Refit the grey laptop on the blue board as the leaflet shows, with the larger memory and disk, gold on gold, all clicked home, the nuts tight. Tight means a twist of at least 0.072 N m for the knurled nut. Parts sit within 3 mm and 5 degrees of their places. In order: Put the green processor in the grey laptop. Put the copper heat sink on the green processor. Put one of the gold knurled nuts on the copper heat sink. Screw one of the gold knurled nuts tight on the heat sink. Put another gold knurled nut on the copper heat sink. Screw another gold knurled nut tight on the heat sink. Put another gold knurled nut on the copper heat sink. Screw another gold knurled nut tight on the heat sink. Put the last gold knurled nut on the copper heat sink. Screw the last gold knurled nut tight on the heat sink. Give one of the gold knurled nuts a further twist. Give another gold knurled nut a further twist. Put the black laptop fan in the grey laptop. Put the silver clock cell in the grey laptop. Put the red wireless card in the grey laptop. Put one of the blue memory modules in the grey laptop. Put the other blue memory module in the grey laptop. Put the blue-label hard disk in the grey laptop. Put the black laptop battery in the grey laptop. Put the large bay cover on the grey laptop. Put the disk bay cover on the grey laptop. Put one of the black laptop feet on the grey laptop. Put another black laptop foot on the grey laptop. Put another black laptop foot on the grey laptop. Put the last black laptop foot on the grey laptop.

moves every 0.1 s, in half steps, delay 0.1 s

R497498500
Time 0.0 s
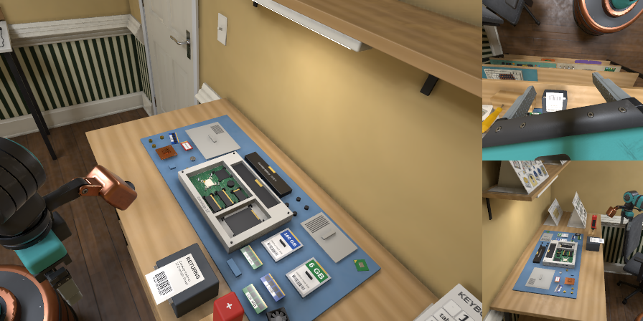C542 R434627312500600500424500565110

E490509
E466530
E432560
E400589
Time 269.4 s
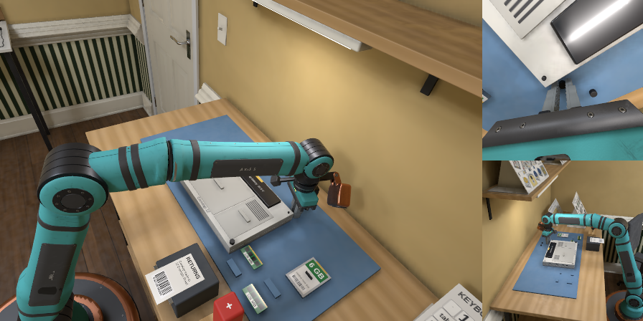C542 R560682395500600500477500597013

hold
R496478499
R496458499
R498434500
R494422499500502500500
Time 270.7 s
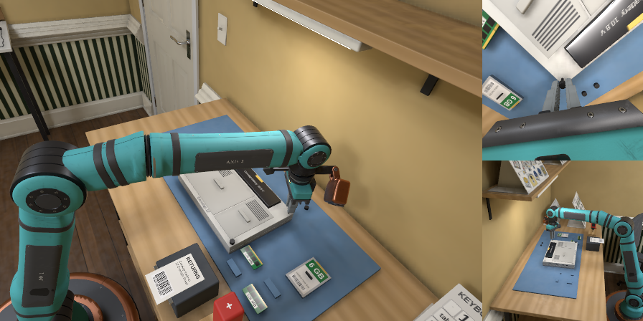C542 R552669389500600500493500600013

R498496500
hold
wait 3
R498506500
R498516500
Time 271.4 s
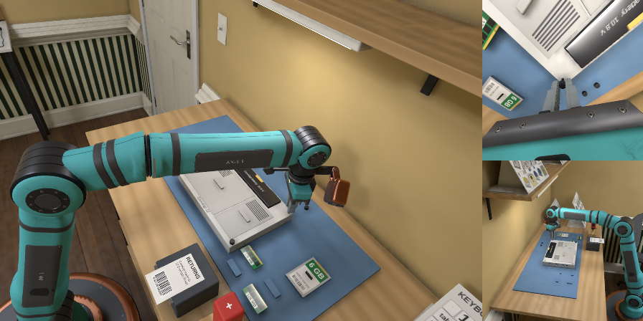C542 R552669389500600500493500600013

R498522502
R496520500
R496512500
hold
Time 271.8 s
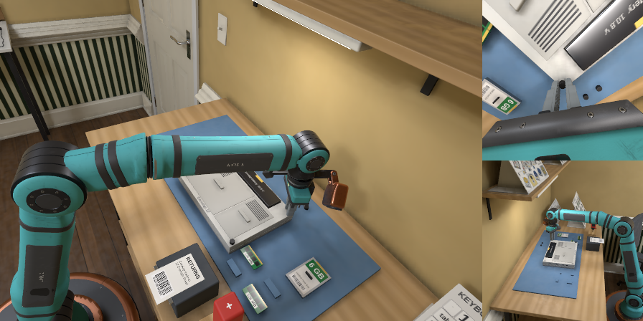C542 R552673389500600500493500600013

hold
R498498500500500500510
R498496500500500500507
hold
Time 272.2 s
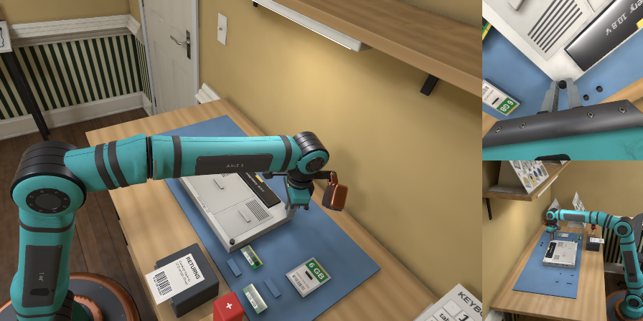C542 R552673389500600500493500600020

hold
R496494500
R496486500
R496478500
R498478500
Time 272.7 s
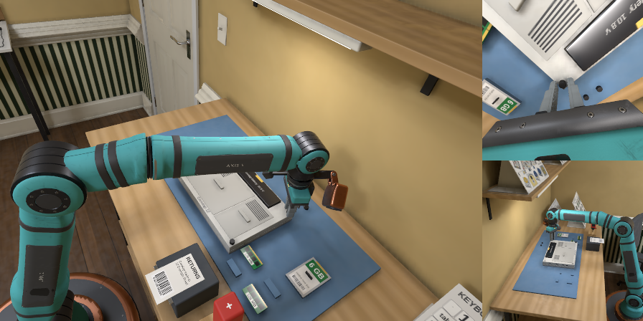C542 R552672389500600500493500600020

hold
hold
hold
R496498500500500500487
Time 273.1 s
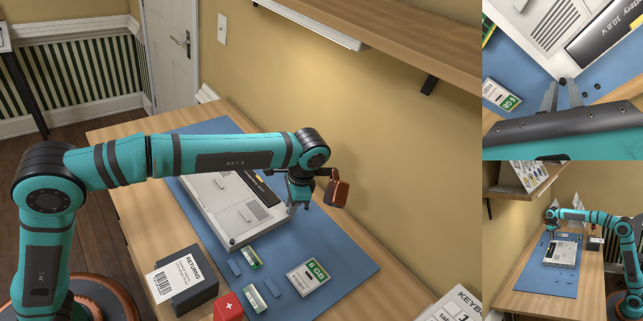C542 R552670389500600500493500600020

hold
hold
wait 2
R498500500
R498502500
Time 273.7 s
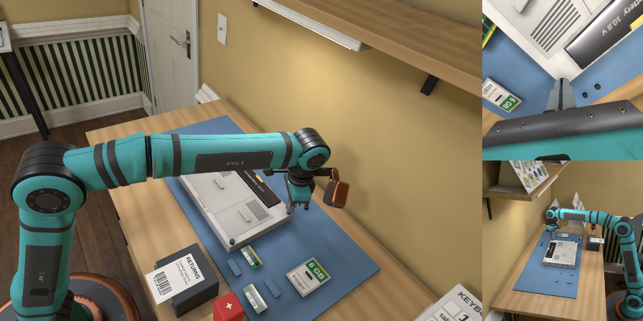C542 R552670389500600500493500600003

R496506500
R496508500
R496508500
R498512500
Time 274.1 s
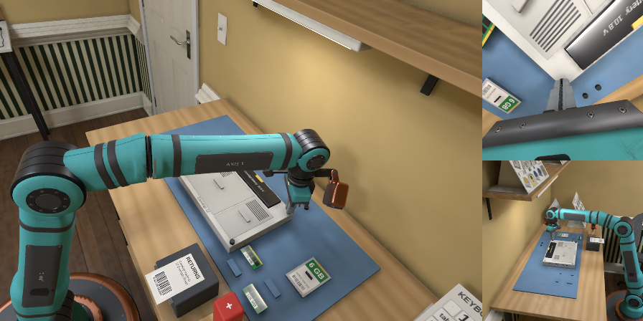C542 R552671389500600500493500600003

hold
hold
hold
R496502500
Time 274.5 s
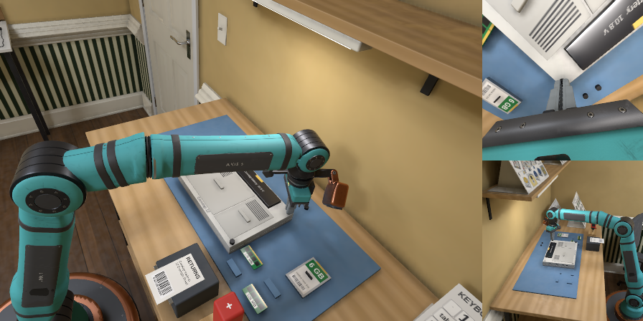C542 R552671389500600500493500600003

R502492502500502500508
R523480520500516500500
R551470540500532500515
R578478557500548500500
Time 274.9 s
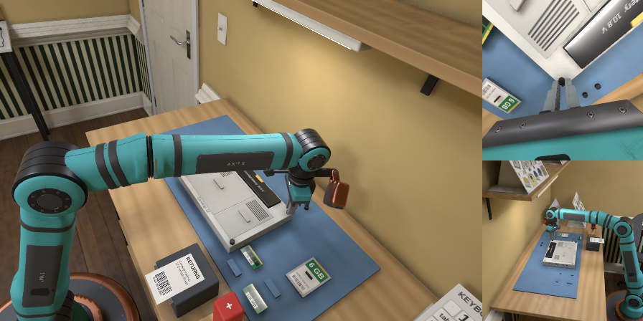C542 R555669391500600500499500600020

R587498563500552500500
R567518550500542500500
R540528531500526500500
R514522513
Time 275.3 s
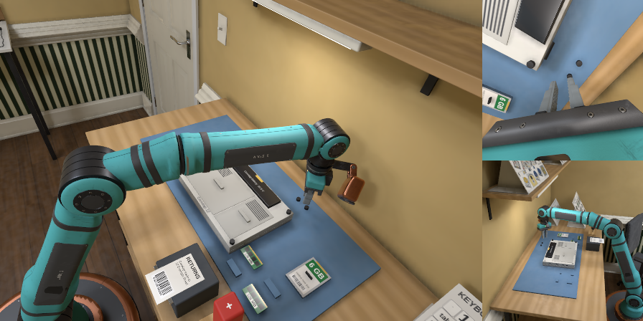C542 R569670401499600500526500596020

R503510503501504498503
hold
hold
hold
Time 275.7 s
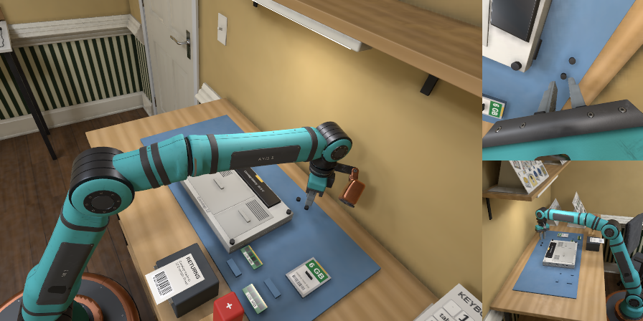C542 R570672402500600500529500596023

hold
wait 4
R499510503
R499526504
R499538503
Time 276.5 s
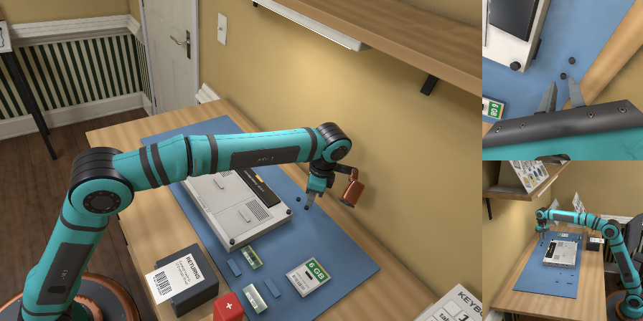C542 R570675402500600500529499596023

R498538501
R498530499500500500500
R496522501
R496514501
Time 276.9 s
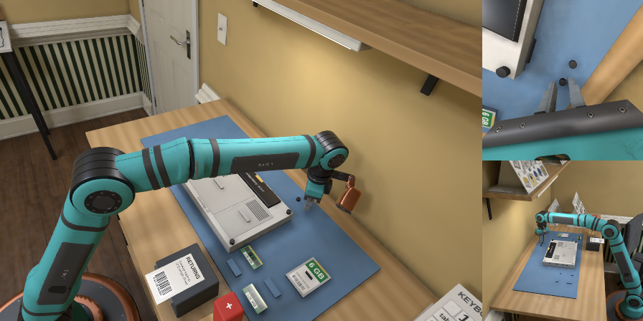C542 R570681402500600500529500596023

R498506501
hold
hold
hold
R496496499500500500486
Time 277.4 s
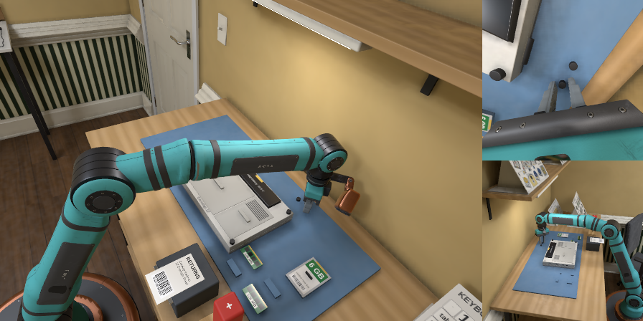C542 R570682402500600500529500596023

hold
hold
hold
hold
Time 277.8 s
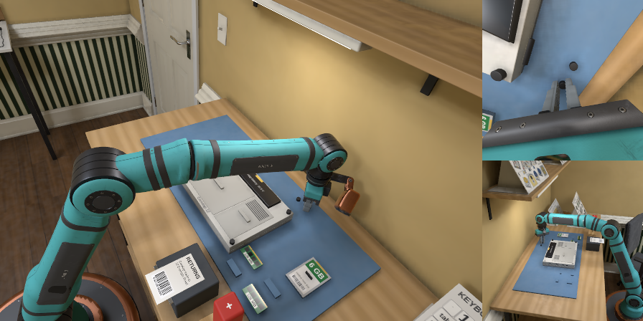C542 R570682402500600500529500596013

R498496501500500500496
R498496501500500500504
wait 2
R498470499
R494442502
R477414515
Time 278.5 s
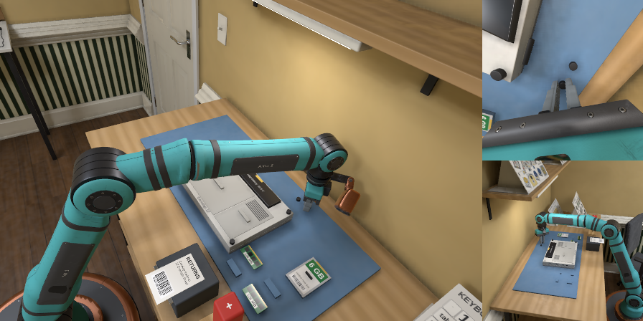C542 R570680402500600500529500596013

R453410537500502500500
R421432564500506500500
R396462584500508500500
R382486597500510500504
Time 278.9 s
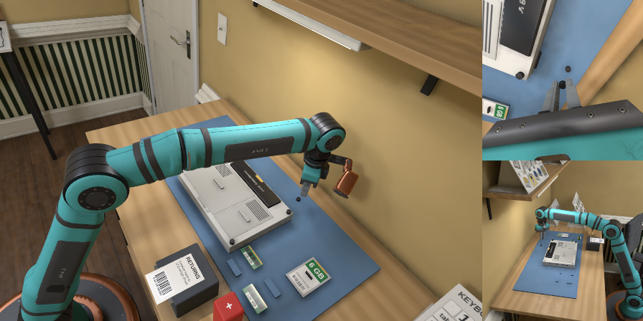C542 R561667410500600500531500595014

R378494601500508500500
R377496602500508500504
R375496600500508500500
R376496600501510502500
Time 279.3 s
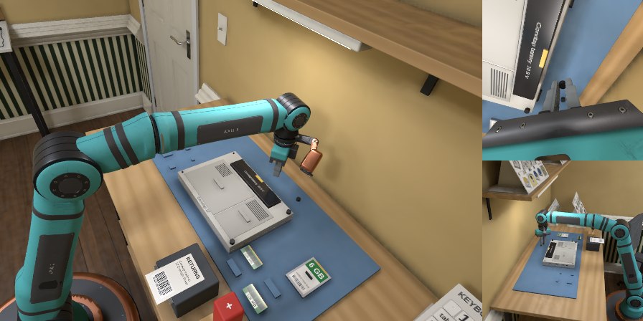C542 R540666428501600500536500593013

R377498600501510502500
R382498596501510502500
R392502587
R418506565503506501500
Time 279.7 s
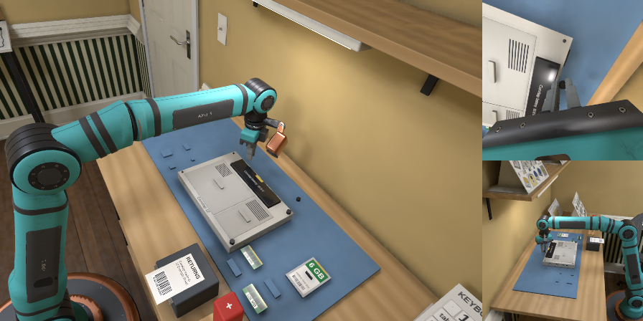C542 R519666445500600499542501591013

R446512544
R473512522
hold
R496498500500500500500
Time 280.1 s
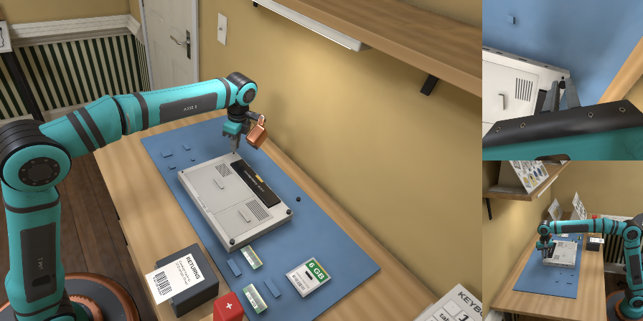C542 R510668453500600500544500590013

R497496499
hold
hold
hold
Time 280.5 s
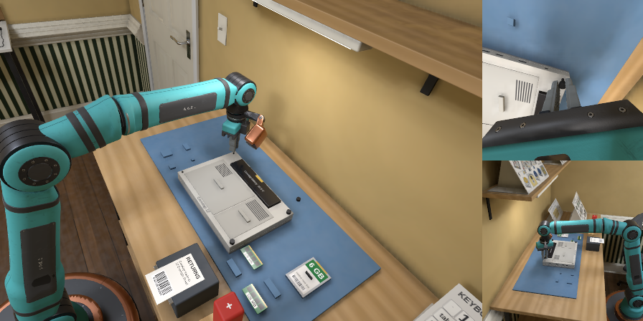C542 R510668453500600500544500590013

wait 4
R499498498
hold
hold
hold
R499508498
R499518498
R499524498
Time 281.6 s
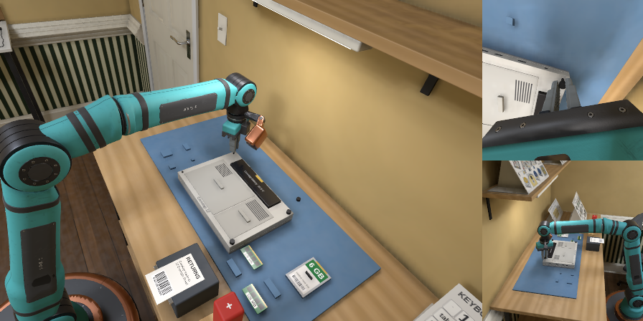C542 R510670453500600500544500590013

R499522498
hold
R497504499
hold
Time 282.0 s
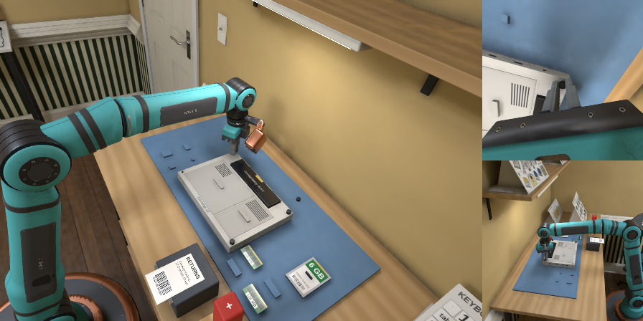C542 R510672453500600500544500590013

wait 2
R500498500
hold
R498498501
R497498499
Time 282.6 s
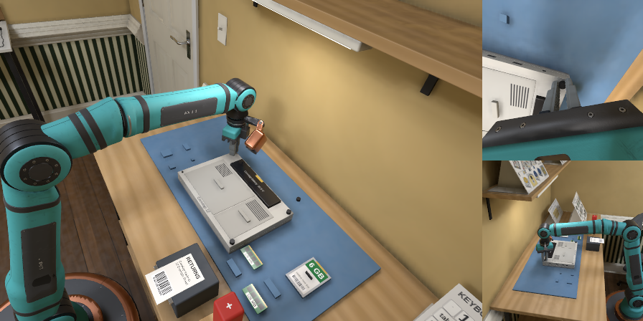C542 R510673453500600500544500590013

hold
R496498497
R498498496
hold
hold
R501498497
hold
hold
R499498498
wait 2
R499498498500500500510
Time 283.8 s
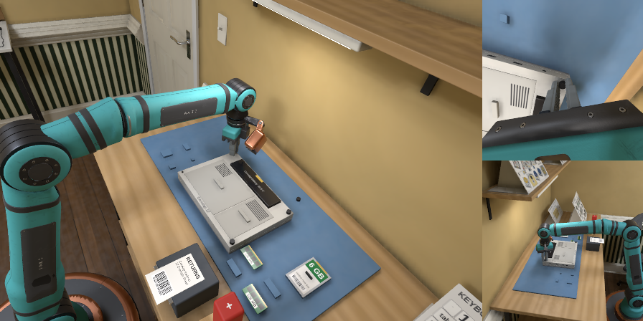C542 R510673453500600500544500590013

R499498498500500500507
hold
hold
R497490499
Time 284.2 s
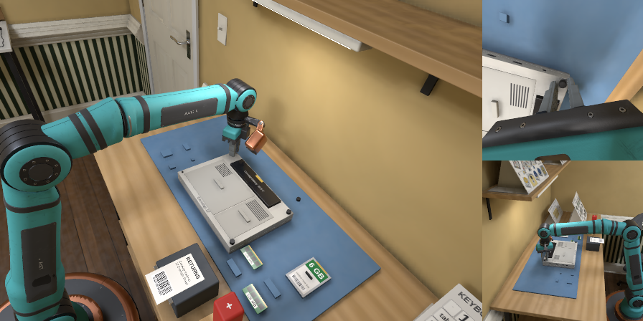C542 R510673453500600500544500590020

R497480499
R497476499
hold
R498492501
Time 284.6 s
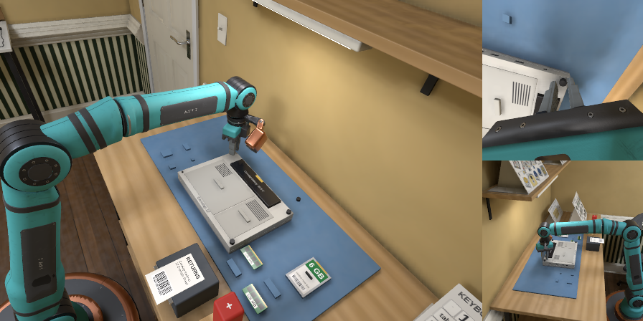C542 R510670453500600500544500590020

hold
hold
hold
R497498499499500498487
hold
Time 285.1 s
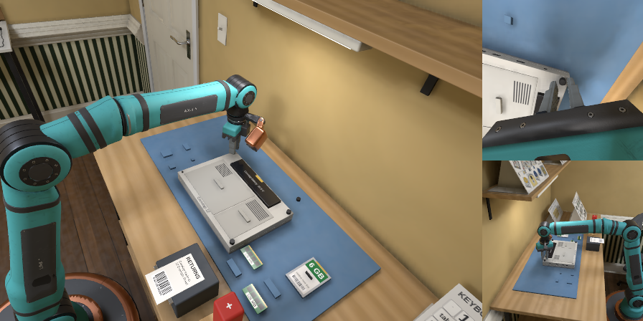C542 R510670453500600500544500590014

hold
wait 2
R499502498
R499506498
R499508498
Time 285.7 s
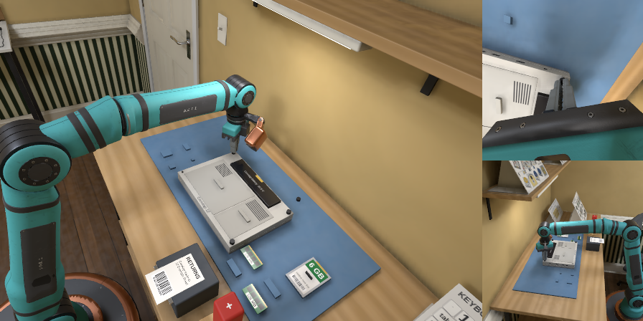C542 R510671453500600500544500590004

R497508499
R497512499
hold
hold
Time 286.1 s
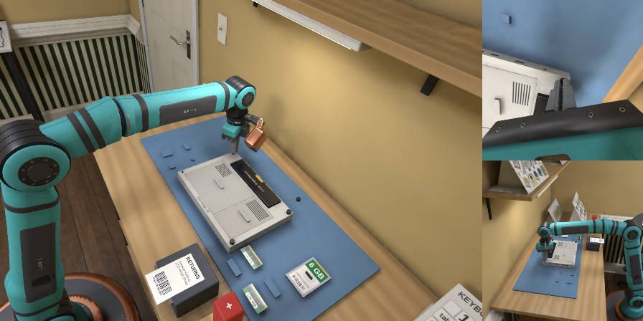C542 R510671453501600500544500590004

R497512499
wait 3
R497502499
R503492496499500503504
R527480478501504502500
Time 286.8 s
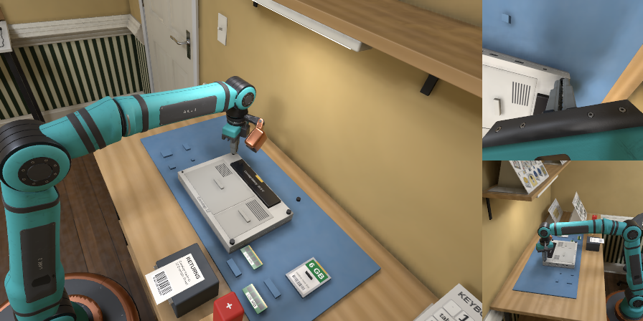C542 R510671453500600500544500590006

R558470451500506500504
R592474424500510500500
R615486408500512500504
R626496400500512500500
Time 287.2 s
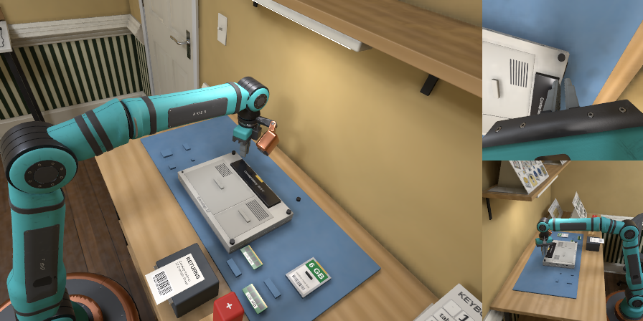C542 R524667442500600500549500587014

R629496397499512498504
R630498396499514498500
R627498397499514498503
R623502402499512498500
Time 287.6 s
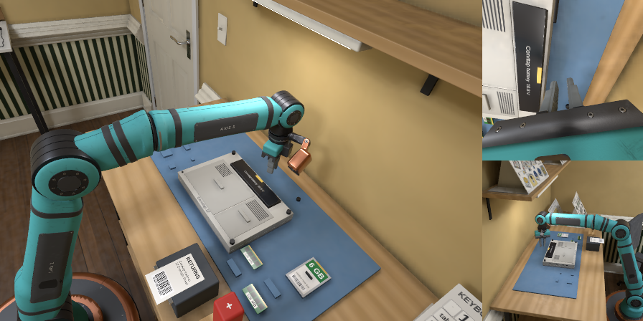C542 R547667423500600500555500583021

R611508410499510498500
R580520436499508498500
R546530460
R518524484
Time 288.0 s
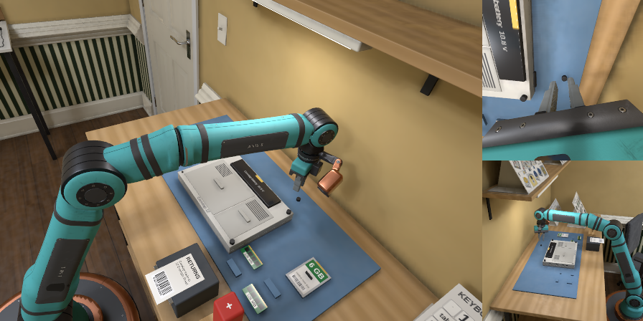C542 R564671411500600500560500580021

hold
hold
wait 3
R496496501
hold
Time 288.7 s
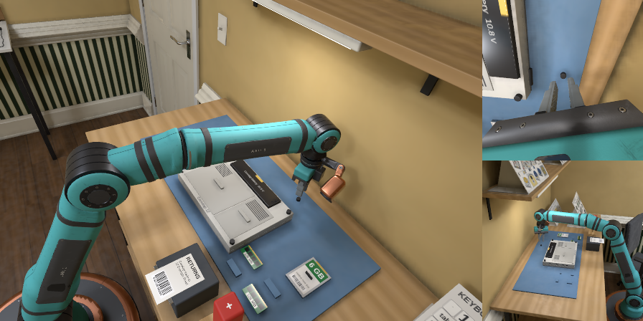C542 R565673410500600500560500580021

hold
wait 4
R498510501
R500526503
R500538503
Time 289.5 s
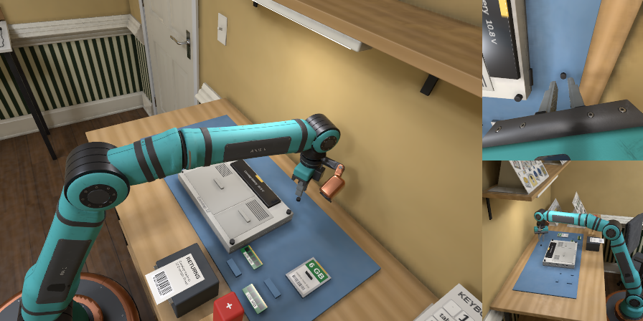C542 R565674410500600500560500580021

R498540501
R497532500
R496522501
R497512500
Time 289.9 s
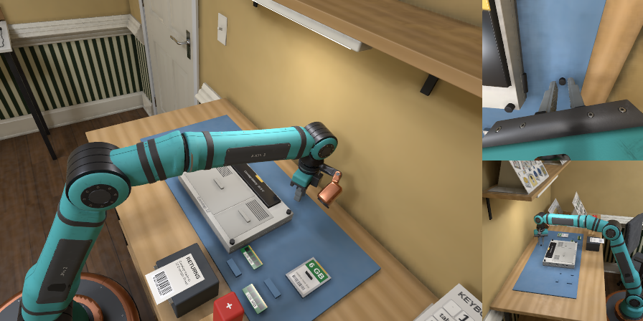C542 R565681411500600500560500580021

R497506500
R497500500500502500500
hold
hold
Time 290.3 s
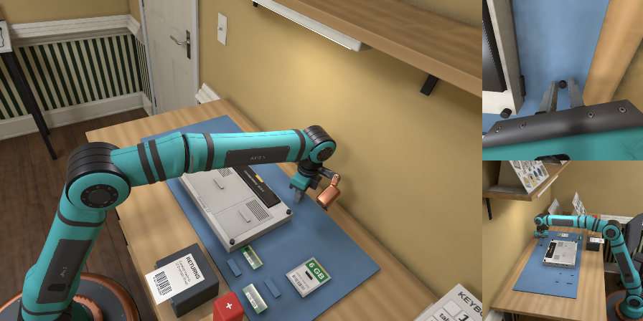C542 R565682411500600500560500580021

hold
R497498500500500500489
hold
hold
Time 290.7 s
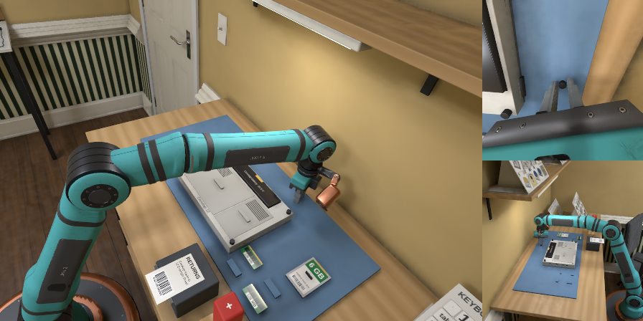C542 R565682411500600500560500580013

R497496500500500500496
R497496500500500500496
R497496500500500500504
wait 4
R497470500
